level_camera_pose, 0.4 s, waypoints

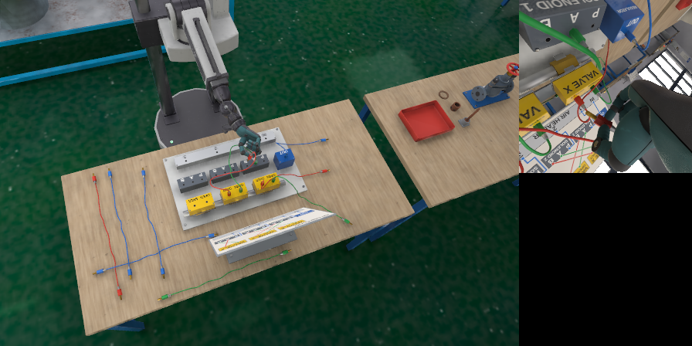R 77 1270 683, 1 4 -100, 95 32 2, 0, tips 18 35 103, 19 59 105, 7 33 72, -8 30 65, -18 31 58. Base. Camera 2276, 8 90 43, 100 -9 0
R519818421501504400595532502000t500500500i500500500m500500500r500500500l500500500 B500500500

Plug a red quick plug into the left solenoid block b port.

R520827424526522406594516529000t500505497i502493496r500500499l502500500
